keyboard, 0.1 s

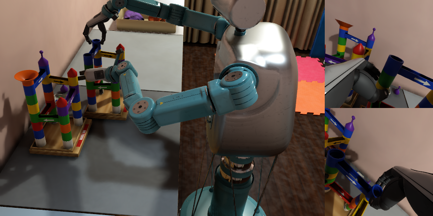R -274 624 1421, 0 100 0, -100 0 7, 38, tips 16 21 124, 21 74 125, 4 75 125. L -281 705 1263, -37 48 80, 91 0 42, 37, tips 16 -22 124, 21 -73 125, 4 -76 125. Base. Camera 1663, 2 57 82, 100 -4 0

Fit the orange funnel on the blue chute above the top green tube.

R> f1 z5 L> a1 f1 w1 z6 index 0 -1 0
